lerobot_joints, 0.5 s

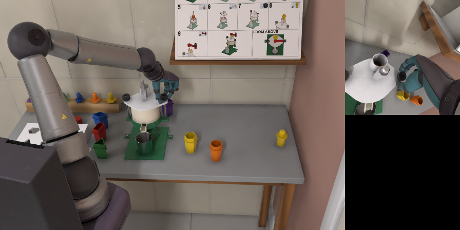R joints -44 34 -67 108 59 31 -38, 555 -71 194, -3 1 -100, 96 -29 -3, 29, tips 15 24 124, 24 69 125, 6 69 125, -10 40 64, -22 39 56. Torso joints 640. Base. Camera -479 -457 952, 75 26 -61, 29 -96 -5
{"j1.pos": -43.8, "j2.pos": 33.8, "j3.pos": -67.4, "j4.pos": 108.2, "j5.pos": 59.2, "j6.pos": 31.0, "j7.pos": -37.9, "grip.pos": 31, "thumb_x.pos": 14.7, "thumb_y.pos": 24.4, "thumb_z.pos": 124.1, "index_x.pos": 23.9, "index_y.pos": 68.7, "index_z.pos": 125.0, "middle_x.pos": 5.7, "middle_y.pos": 68.8, "middle_z.pos": 124.9, "ring_x.pos": -9.7, "ring_y.pos": 40.1, "ring_z.pos": 64.0, "little_x.pos": -21.8, "little_y.pos": 39.5, "little_z.pos": 56.3, "t1.pos": 639.9, "forward.pos": 0.0, "left.pos": 0.0, "turn_left.pos": 0.0}

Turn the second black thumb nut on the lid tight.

{"j1.pos": -49.4, "j2.pos": 38.1, "j3.pos": -73.3, "j4.pos": 108.2, "j5.pos": 56.7, "j6.pos": 30.8, "j7.pos": -25.5, "grip.pos": 9, "thumb_x.pos": 15.6, "thumb_y.pos": 34.8, "thumb_z.pos": 122.7, "index_x.pos": 23.4, "index_y.pos": 62.8, "index_z.pos": 124.5, "middle_x.pos": 6.4, "middle_y.pos": 63.1, "middle_z.pos": 124.5, "ring_x.pos": -9.7, "ring_y.pos": 39.9, "ring_z.pos": 63.8, "little_x.pos": -20.9, "little_y.pos": 39.2, "little_z.pos": 58.3, "t1.pos": 640.6, "forward.pos": -0.1, "left.pos": 0.0, "turn_left.pos": 0.0}
